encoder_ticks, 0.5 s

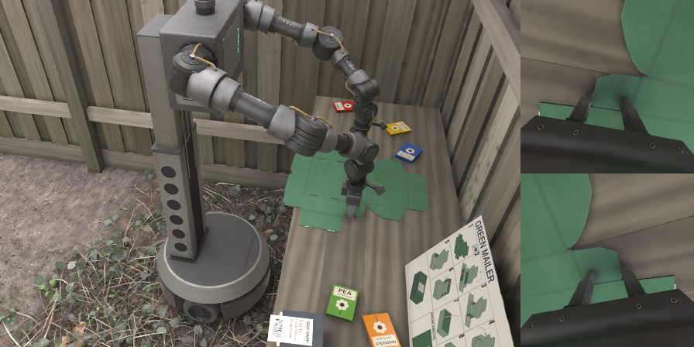R joints 74 14 -109 55 -59 2 -44, 602 -184 816, 2 7 -100, -3 -100 -7, 46. L joints 76 6 -119 50 -54 10 -41, 611 145 816, 1 -7 -100, -2 -100 7, 48. Torso joints 840. Base. Camera 504 -1369 1948, -15 75 -65, 98 20 1
2885,2204,807,2673,1379,2067,1546,46,2913,2120,694,2616,1433,2160,1578,48,840,0,0,2048

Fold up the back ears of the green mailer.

2921,2210,834,2729,1344,2065,1581,44,2953,2131,724,2681,1406,2152,1605,44,840,0,0,2048
